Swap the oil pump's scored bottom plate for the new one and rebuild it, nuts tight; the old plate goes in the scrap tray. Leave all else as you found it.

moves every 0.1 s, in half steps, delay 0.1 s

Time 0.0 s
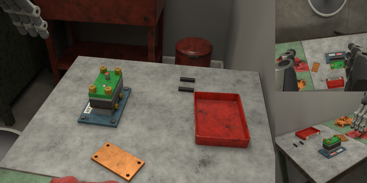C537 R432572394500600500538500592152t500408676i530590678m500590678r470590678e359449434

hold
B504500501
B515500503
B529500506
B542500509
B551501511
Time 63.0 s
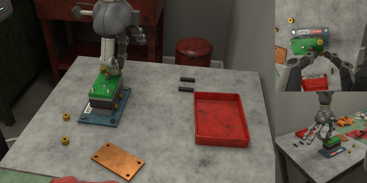C537 R488601418500600500530500595015t500479676i530624657m500518678r470625657e423457417

R500500500500392500500t500511496i500493506m500484494r500493506
R500500500500390502500i500492506m500486495r500492506
R500500500500390500500t500511496i500492506m500486495r500492506
R500502500500390500500i500492506r500492506
R500502500500390500500i500492505m500485494r500492505
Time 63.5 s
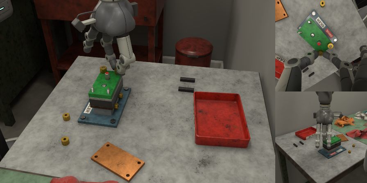C537 R488601418500600500437500578010t500481675i530615665m500514677r470615665e422459409

R500502500500398500500t500508497m500488496
R500500500500436500500t500503499i500501499m500495498r500501499
R500500502500484500500t500499500i500506497m500501500r500506496
R500498502500542500500t500498500m500502500
R500496502500588500500t500497500m500503500r500503498
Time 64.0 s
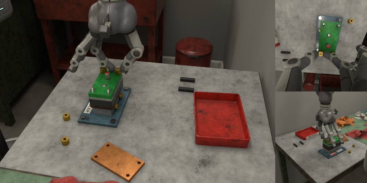C537 R488601418500600500403500523013t500480675i530613667m500516677r470611668e421460404

R500498500500606500500t500497500
R500504500500608500500i500500499
R500504500500608500500t500499500i500504496m500503500r500505496
R500502500500610500500t500502501i500511490m500499501r500512490
R500500500500610500500t500504501m500497501r500511491
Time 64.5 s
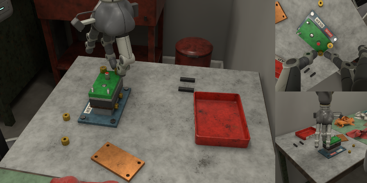C537 R488601418500600500459500591019t500477675i530614665m500519677r470614666e422458411

R500500500500608500500t500504500
R500500500500572500500t500503499i500502499m500496499r500502498
R500500500500522500500t500503500m500499500r500501499
R498500500500464500500i500501500
R498500500500416500500t500504499i500500501m500495499r500500501
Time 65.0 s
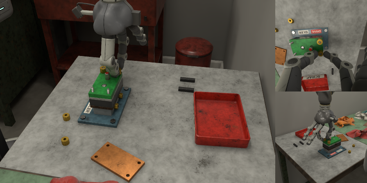C537 R488601418500600500532500595014t500479676i530624657m500517678r470624657e423457417

R500500500500392500500t500507497i500495505m500489496r500496504
R502500500500388500500i500493506r500493506
R502500500500390500500t500505498i500493506m500492497r500493506
R500500500500394500500t500503499i500492506m500495498r500492506
R500500502500394500500t500502499i500493505m500496498r500492506
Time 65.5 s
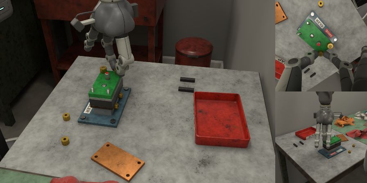C537 R487601418500600500441500580012t500480676i530619662m500515678r470619662e422459409

R500500502500394500500i500496503m500497499
R500500502500424500500t500501499i500501499m500498499r500501500
R500498502500468500500t500501500i500504497m500500501r500505497
R500498502500522500500t500499500m500502500
R500496500500576500500t500497500m500503500
